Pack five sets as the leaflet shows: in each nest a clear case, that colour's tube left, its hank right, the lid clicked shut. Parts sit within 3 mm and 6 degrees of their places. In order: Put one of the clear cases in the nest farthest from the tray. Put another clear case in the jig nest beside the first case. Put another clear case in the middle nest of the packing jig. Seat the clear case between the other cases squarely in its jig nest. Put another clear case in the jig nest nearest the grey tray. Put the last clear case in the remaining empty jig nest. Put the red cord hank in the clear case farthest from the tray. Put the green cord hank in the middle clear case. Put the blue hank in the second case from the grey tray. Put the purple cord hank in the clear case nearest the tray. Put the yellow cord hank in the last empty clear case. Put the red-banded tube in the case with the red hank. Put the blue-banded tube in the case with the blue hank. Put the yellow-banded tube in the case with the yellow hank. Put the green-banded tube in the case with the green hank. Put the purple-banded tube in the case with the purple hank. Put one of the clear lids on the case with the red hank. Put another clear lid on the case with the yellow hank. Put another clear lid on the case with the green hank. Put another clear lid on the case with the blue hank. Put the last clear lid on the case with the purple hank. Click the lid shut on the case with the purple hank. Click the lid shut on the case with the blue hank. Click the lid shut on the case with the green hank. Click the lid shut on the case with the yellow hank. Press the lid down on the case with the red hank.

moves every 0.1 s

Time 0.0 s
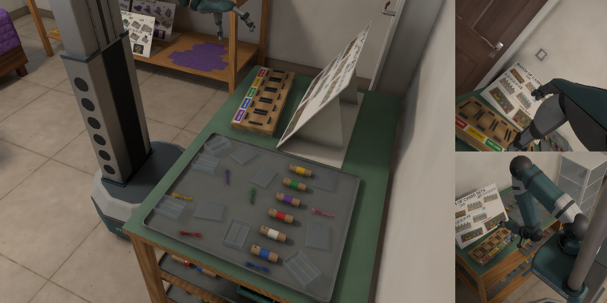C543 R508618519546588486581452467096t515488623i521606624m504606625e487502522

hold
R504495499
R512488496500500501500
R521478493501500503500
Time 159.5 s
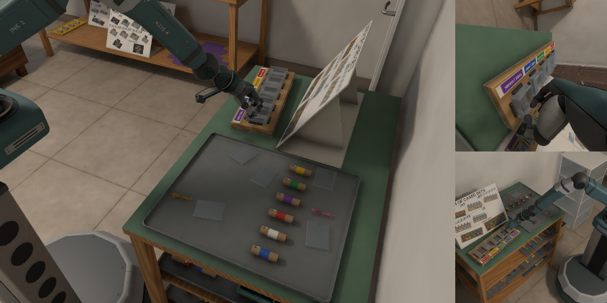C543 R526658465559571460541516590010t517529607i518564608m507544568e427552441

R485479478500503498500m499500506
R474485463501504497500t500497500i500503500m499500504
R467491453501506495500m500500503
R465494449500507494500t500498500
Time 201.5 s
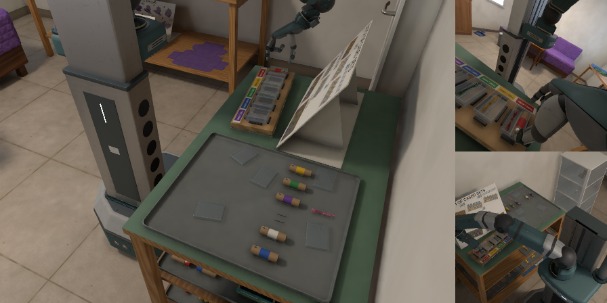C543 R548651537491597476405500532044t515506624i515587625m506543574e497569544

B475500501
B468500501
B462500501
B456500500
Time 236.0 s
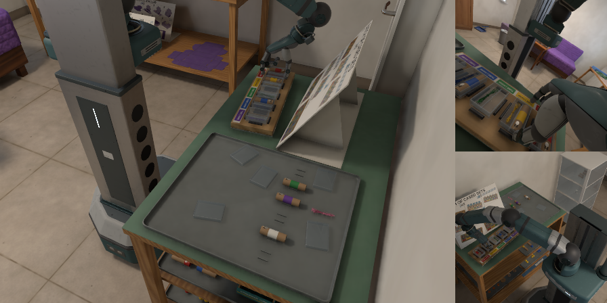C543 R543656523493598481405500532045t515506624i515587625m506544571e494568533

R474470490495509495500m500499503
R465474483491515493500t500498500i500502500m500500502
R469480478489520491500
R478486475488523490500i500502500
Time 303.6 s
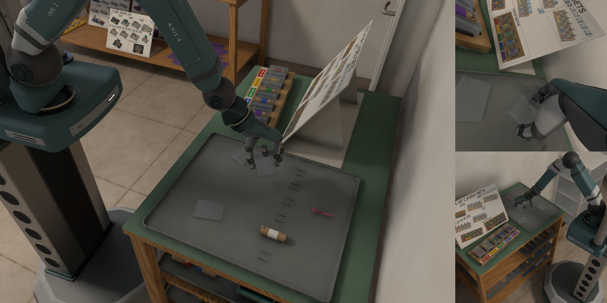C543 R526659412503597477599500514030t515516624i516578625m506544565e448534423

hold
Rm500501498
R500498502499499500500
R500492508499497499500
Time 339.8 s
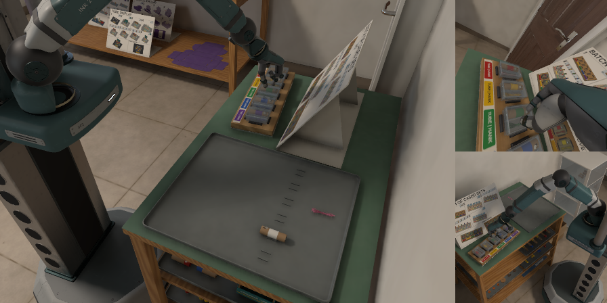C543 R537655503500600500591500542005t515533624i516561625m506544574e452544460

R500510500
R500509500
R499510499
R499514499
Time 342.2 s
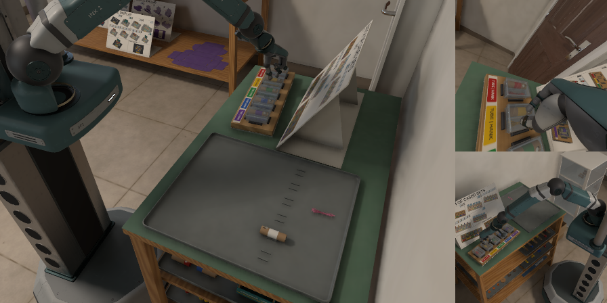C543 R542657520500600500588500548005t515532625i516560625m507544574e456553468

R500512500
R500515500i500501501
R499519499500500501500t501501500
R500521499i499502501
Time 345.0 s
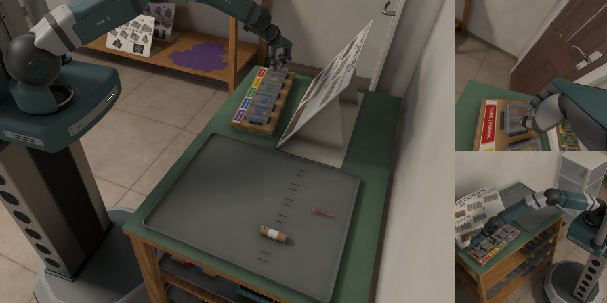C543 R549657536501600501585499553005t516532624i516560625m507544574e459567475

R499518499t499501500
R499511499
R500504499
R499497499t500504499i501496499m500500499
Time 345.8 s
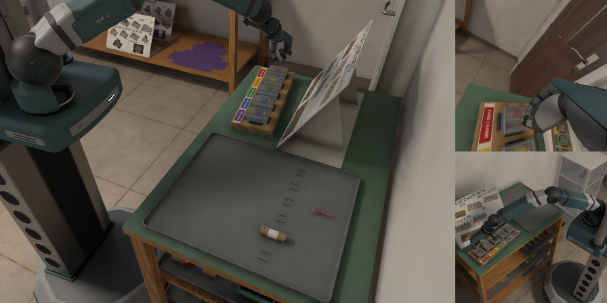C543 R548652536500600500584500554003t515533624i516560625m507544574e458563474

Rt500498501
hold
R499498499t500493500i500507500
R497491498t500482500i500519500
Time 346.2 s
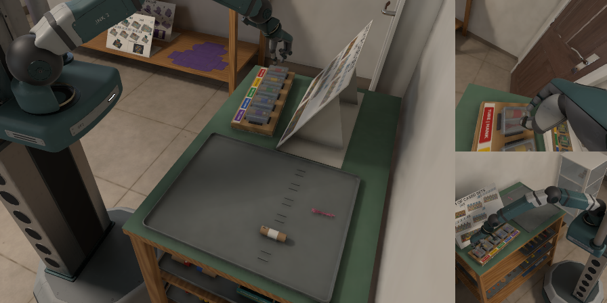C543 R548652536500600500584500554010t515529624i515565625m507544575e458563474

R494482496t500471500i499529500
R490475493t501468500i500531500
R487474491t500475499i500524499
R484474489t500483498i501515498
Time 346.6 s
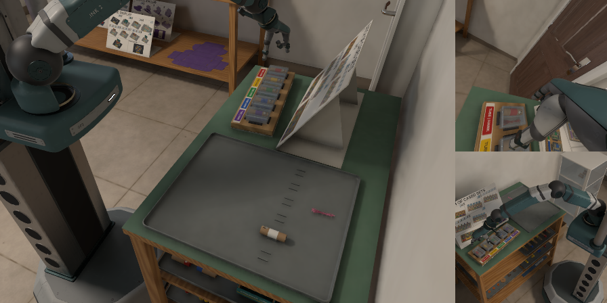C543 R544642533500600500584500553064t515494624i515601625m507544575e454554472

R483476488i500507498
R481477487i500503499
R480479487
R479480487
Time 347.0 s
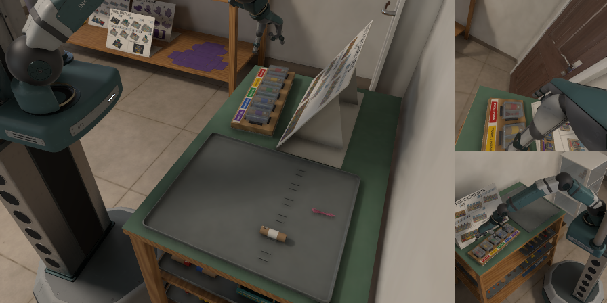C543 R536633528501600500585500553072t515488623i515606624m507544575e447543467

R478482486
R477484485
R477487484
R479493486
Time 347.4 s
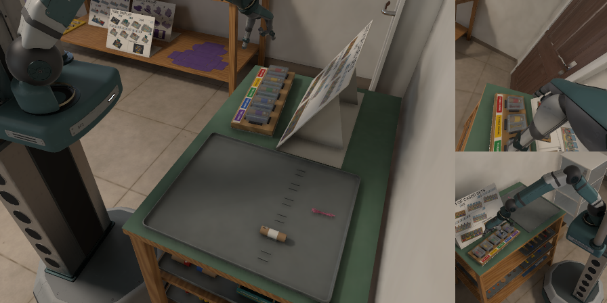C543 R527627522501600500585499553072t515488623i515606624m507544575e439533462

R483499488
R490502493500500501500
hold
R500500500
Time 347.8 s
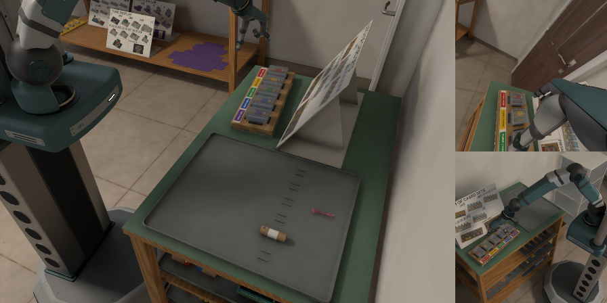C543 R523627519500600500585500553072t515488623i515606624m507544575e436530460

R500500500500500500500
R500500500
hold
hold
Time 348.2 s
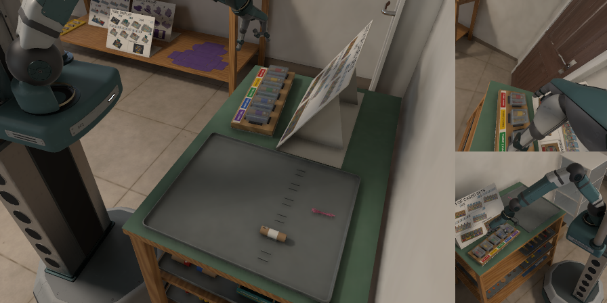C543 R523627519500600500585500553072t515488623i515606624m507544575e436530460

hold
hold
hold
hold
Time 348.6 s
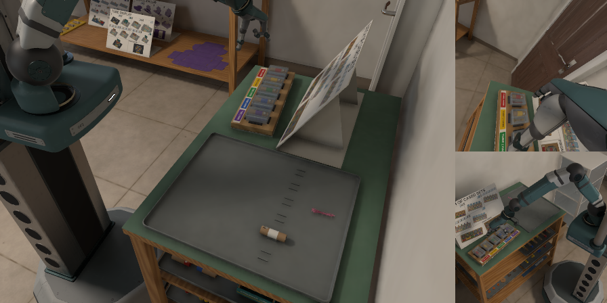C543 R523627519500600500585500553072t515488623i515606624m507544575e436530460

done
